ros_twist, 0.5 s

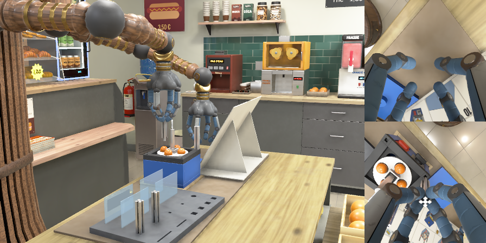R 599 35 232, -1 0 -100, 28 96 0, 10, tips 0 -15 177, 15 0 177, 0 15 177, -15 0 178. L 721 331 87, 0 0 -100, 27 96 -1, 54, tips 0 36 179, 37 0 179, 0 -37 179, -36 0 179. Base. Camera 890 -1460 493, -14 97 -18, 99 14 -1

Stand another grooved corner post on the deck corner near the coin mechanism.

right_twist: {linear: {x: 0.000, y: 0.000, z: -0.024}, angular: {x: 0.00, y: 0.00, z: 0.00}}
right_gripper: {position: 0.000}
right_thumb: {thumb_x: 0.000, thumb_y: 0.000, thumb_z: 0.000}
right_index: {index_x: 0.000, index_y: 0.000, index_z: 0.000}
right_middle: {middle_x: 0.000, middle_y: 0.000, middle_z: 0.000}
right_ring: {ring_x: 0.000, ring_y: 0.000, ring_z: 0.000}
left_twist: {linear: {x: 0.000, y: 0.000, z: 0.000}, angular: {x: 0.00, y: 0.00, z: 0.00}}
left_gripper: {position: 0.054}
left_thumb: {thumb_x: 0.000, thumb_y: 0.000, thumb_z: 0.000}
left_index: {index_x: 0.000, index_y: 0.000, index_z: 0.000}
left_middle: {middle_x: 0.000, middle_y: 0.000, middle_z: 0.000}
left_ring: {ring_x: 0.000, ring_y: 0.000, ring_z: 0.000}
cmd_vel: {linear: {x: 0.000, y: 0.000}, angular: {z: 0.000}}
